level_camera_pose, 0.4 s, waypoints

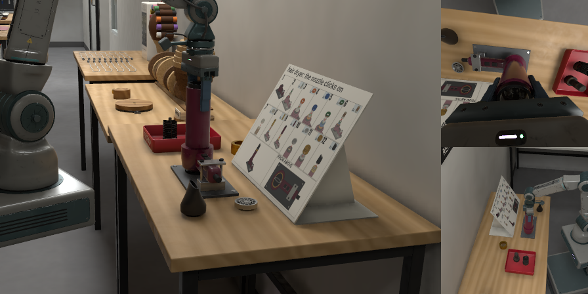R -45 290 1404, 0 100 0, -46 0 89, 59. Base. Camera 471, 1 27 96, 100 -3 0
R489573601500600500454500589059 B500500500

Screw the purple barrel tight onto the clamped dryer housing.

R489572601499600500453499588076
